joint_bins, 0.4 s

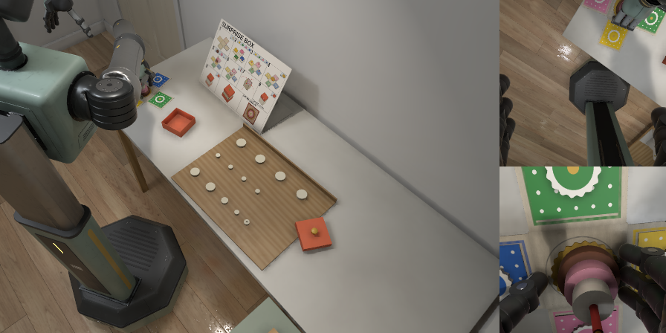R joints 77 -19 -123 26 -66 21 -21, 591 58 20, -5 2 -100, -96 27 6, 67, tips 0 -42 144, 23 41 146, 0 42 147, -23 42 146. L joints 131 39 -108 118 -84 32 -105, 448 184 396, 0 0 -100, 0 -100 0, 126, tips 0 76 145, 23 -74 147, 0 -74 147, -23 -74 147. Torso joints 807. Base. Camera -493 -779 1252, 55 17 -82, 31 -95 1

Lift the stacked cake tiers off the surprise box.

126 123 118 118 130 138 127 92 128 139 128 128 118 128 128 118 128 128 118 128 128 128 128 128 128 128 128 255 128 128 128 128 128 128 128 128 128 128 128 128 128 128 128 128
